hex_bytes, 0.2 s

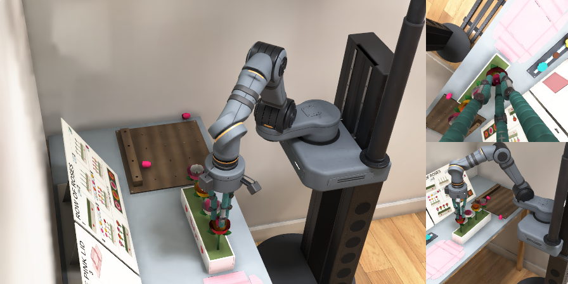R 73 1155 1099, 0 100 1, 17 1 -99, 22. Base. Camera 1332, 3 63 77, 100 -5 0

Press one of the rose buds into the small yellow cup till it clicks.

803801832800800800DDB800800800
